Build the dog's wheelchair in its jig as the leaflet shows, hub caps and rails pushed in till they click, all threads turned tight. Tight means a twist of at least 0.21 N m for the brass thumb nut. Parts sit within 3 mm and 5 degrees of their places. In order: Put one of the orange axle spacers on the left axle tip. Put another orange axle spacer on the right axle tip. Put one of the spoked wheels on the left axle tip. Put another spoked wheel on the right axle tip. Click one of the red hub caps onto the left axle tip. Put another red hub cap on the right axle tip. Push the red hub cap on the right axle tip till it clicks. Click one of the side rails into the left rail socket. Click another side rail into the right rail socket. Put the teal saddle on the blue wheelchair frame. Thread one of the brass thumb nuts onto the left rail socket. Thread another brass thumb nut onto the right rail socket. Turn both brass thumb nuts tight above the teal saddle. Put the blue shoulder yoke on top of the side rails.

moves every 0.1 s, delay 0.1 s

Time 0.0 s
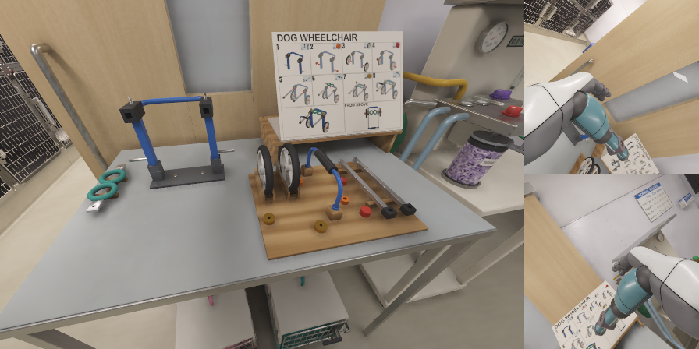C537 R612483323436521574568471567119t521486652i530630654m506630655e654583216 L424466305569509572572478434119t521513652i530370654m506370654e324533244 E512537

hold
R500499500 L500499500
R500495499e501494497 L500495499e500496499
R500490499e502487494 L500490499e500491499
R500484498e501482494 L500485499e500486498
R500481499e500480495 L500482498e499482497
R500478500e500476495 L500479499500500500500e499478496
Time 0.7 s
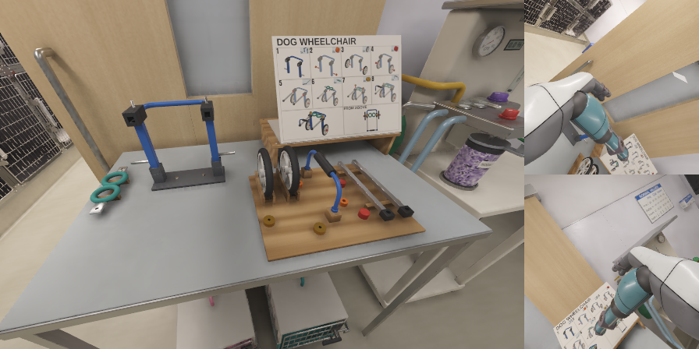C537 R612483324436521574568471567119t521486652i530630654m506630655e655580215 L424466306569509572572478434119t521513652i530370654m506370654e324532244 E512537

R500475500e501473495 L500475500e499475496
R500471500501500500500e503469496 L500471500e499471495
R500472499e503471497 L500472499e499472494
R500477499e501476498 L500477499e499477496
R500479500e499479499 L500479500e499479497
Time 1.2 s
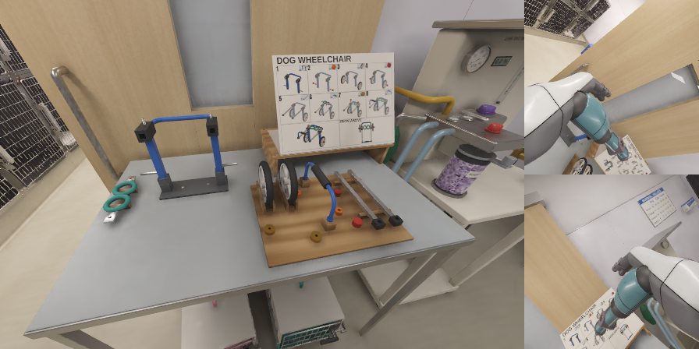C537 R613481326436520574568470567119t521486652i530630654m506630655e656579216 L425464308569509572572478434119t521513652i530370654m506370654e324531245 E512537

R500477500e500476499 L500477500e499477497
R500479500e500478499 L500479500e499479497
R500481499e500480499 L500481500e499481497
R500483500e499482499 L500482500501500500500e499483497
R500481500e499481499 L500481499e499482497
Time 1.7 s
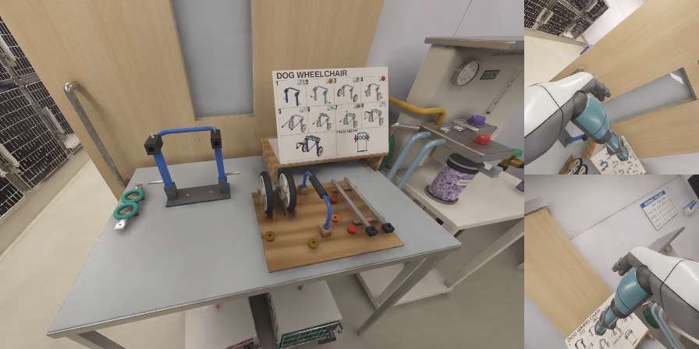C537 R613480328436520574568470567119t521486652i530630654m506630655e657578218 L426464310569509572572478434119t521513652i530370654m506370654e324530245 E512537

R500478500e499478499 L500479499e499479496
R500478499e499478499 L500478499e499477496
R500479499e499479498 L500479499e499478495
R500480499e498480498 L500481500e499479495
R500477499e498478498 L500477499e499477495
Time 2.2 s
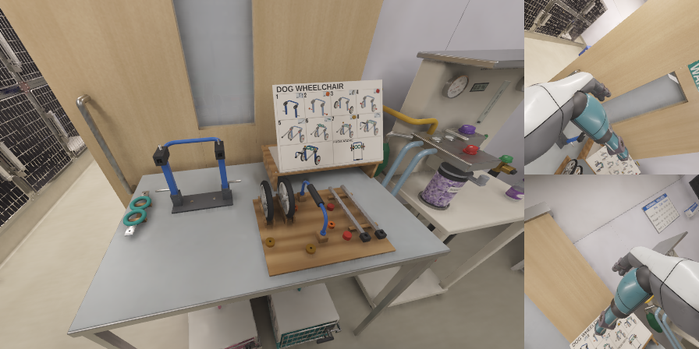C537 R614481332436520574568470567119t521486652i530630654m506630655e657578220 L426465313569508572572479434119t521514652i530370654m506370654e324530246 E512537

R499476499e498477498 L500477499e499475495
R499476499e498477498 L500478500500500500500e499475494
R500477500e497478498 L500478499e499476493
R501477500501500500500e497477497 L499476498e498475492
R500477499e497478497 L500478499e498475492
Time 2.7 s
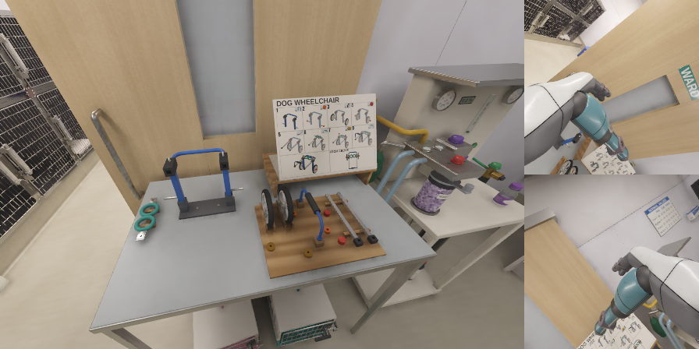C537 R615483336436520574568470567119t521486652i530630654m506630655e657581224 L427466318569508572572479433119t521514652i530370654m506370654e325532248 E512537

R500479499e496479498 L500479499e498475491
R500480499e495479498 L500480499e498475490
R500481500e495479497 L500480500e498475489
R500482501e495480497 L500482501e498475488
R500484501499501500500e494480497 L500483501e497474486
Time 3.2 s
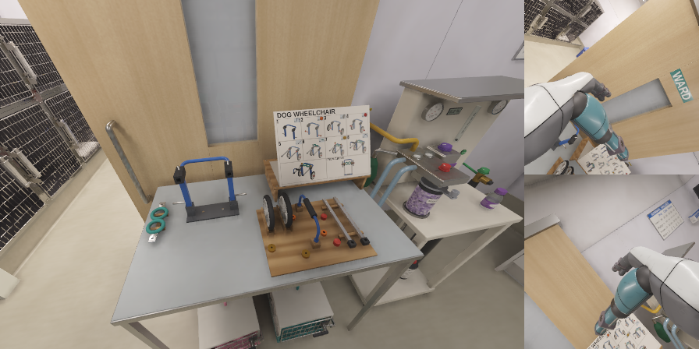C537 R616485344436519574568469567119t521486652i530630654m506630655e656583231 L429469326569508572572479433119t521514652i530370654m506370654e325531251 E512537

R500488502e492483495 L500486502e497476485
R500493503499500500500e492488494 L501491503499499500500e497479485
R501500504e495494496 L501497504e498485489
R501506505498500500500e498499499 L501503506498500500500e499493495
Re500500502 Le500498499
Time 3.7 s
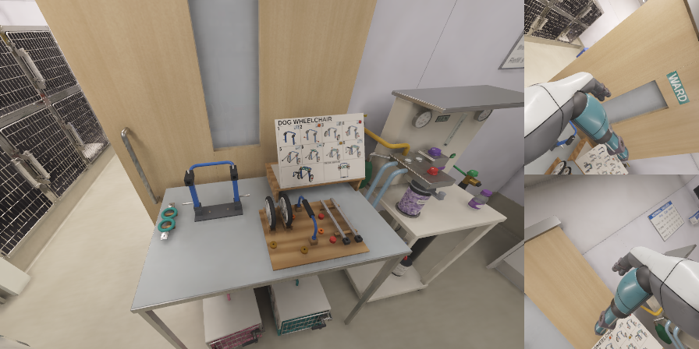C537 R619491355436520574568470567119t521486652i530630654m506630655e655587239 L431474337569508572572479434119t521514652i530370654m506370654e326532255 E512537

hold
L500498498
hold
R500497498 B500500502
B500500511
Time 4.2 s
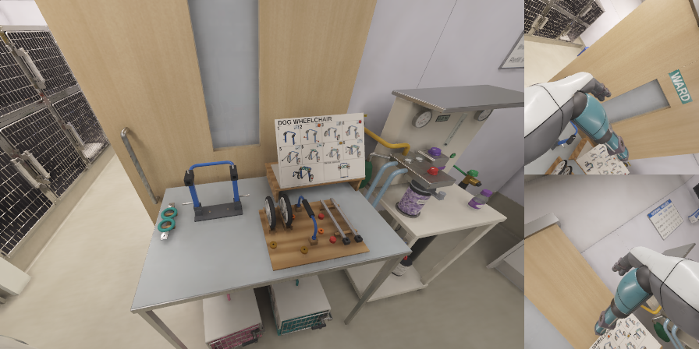C537 R619492355436521574568471567119t521486652i530630654m506630655e654587239 L431474337569509572572478434119t521514652i530370654m506370654e326532254 E512537

B499499527
B499498544
B498497557
B498497566
B498497571
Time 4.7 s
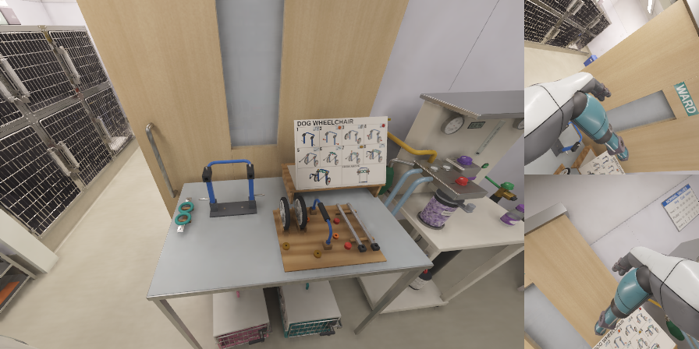C538 R619492355436521574568471567119t521486652i530630654m506630655e654587239 L431474337569509572572478434119t521514652i530370654m506370654e326532254 E512537

B499497571
B499497565
B499497556
B499498542
B499499526
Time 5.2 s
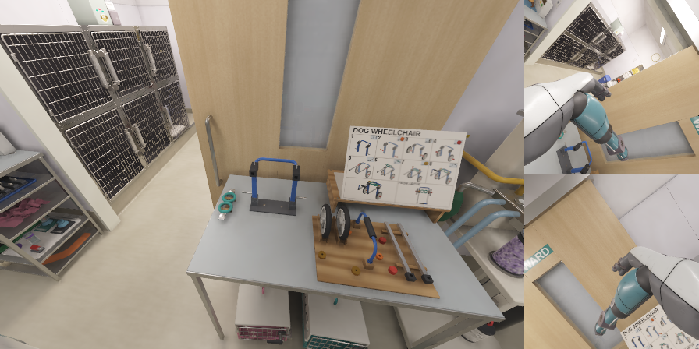C537 R619492355436521574568471567119t521486652i530630654m506630655e654587239 L431474337569509572572478434119t521514652i530370654m506370654e326532254 E512537

hold
hold
hold
hold
hold
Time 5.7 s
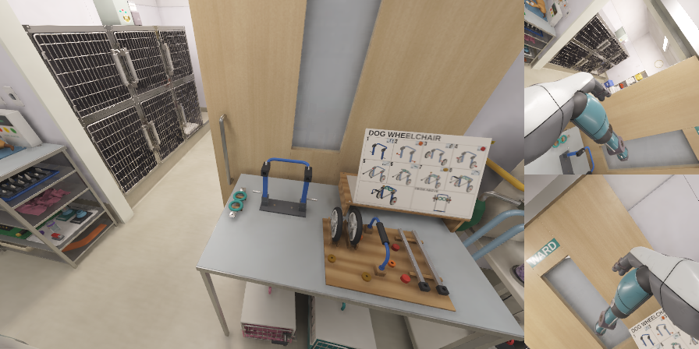C537 R619491355436521574568471567119t521486652i530630654m506630655e654587239 L431474337569509572572478434119t521514652i530370654m506370654e326532254 E512537

hold
hold
R500500500 L500500500 E489507
E467522
E446536
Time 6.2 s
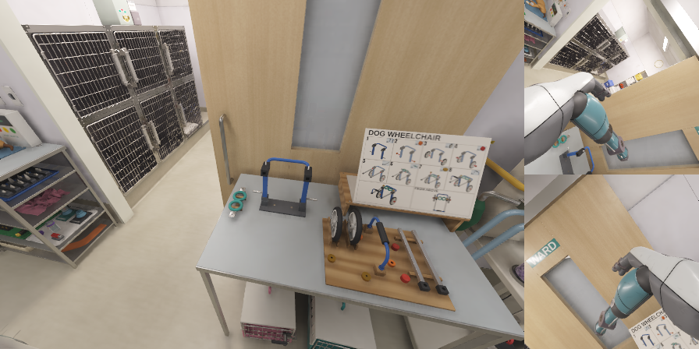C538 R616491358435521573567471568119t521486652i530630654m506630655e654587242 L429474336568509573573478435119t521514652i530370654m506370654e326531251 E511538

E440540
E456529
hold
hold
hold
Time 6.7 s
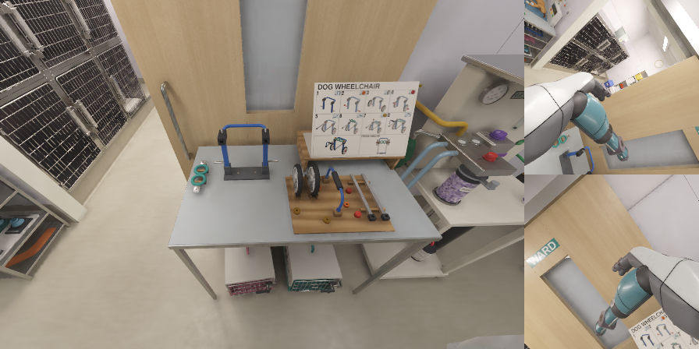C547 R584488383420521556550471582119t521486652i530630654m506630655e647584278 L406471320550509586586478453119t521514652i530370654m506370654e325528214 E498547

hold
hold
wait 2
L501501500500501499500
L503503502499502498500
L507506504498504496500
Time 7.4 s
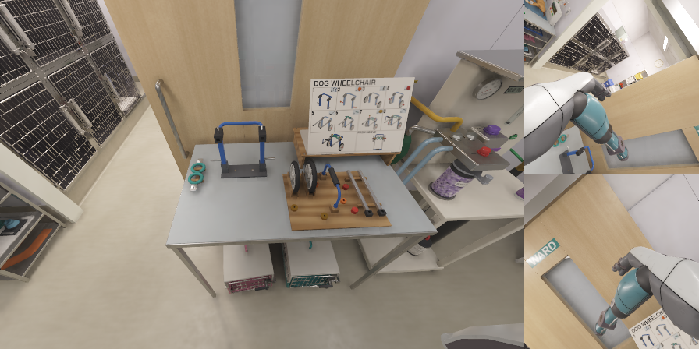C547 R582488384419521556549471582119t521486652i530630654m506630655e646584280 L405471319550509586585477453119t521514652i530370654m506370654e325528213 E497547

L511509506498507493500
L515512508497509490500
L518514510496512488500
L522515510495514485500
L527516509494516482500
